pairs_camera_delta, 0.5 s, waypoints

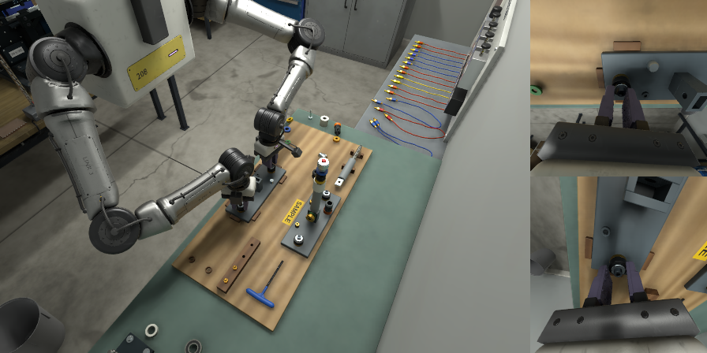R -76 81 974, 0 64 77, 99 9 -8, 25. L 15 -53 1082, 2 64 77, -67 57 -47, 16. Base. Camera 865, -1 -64 -77

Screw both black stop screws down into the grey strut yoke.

R: position x=+0 y=-1 z=+1 | L: position x=+7 y=+9 z=-6 rotation rx=+0.4 ry=+0.1 rz=+0.0 grip=+9 | base forward=+0 left=+0 turn_left=+0.0
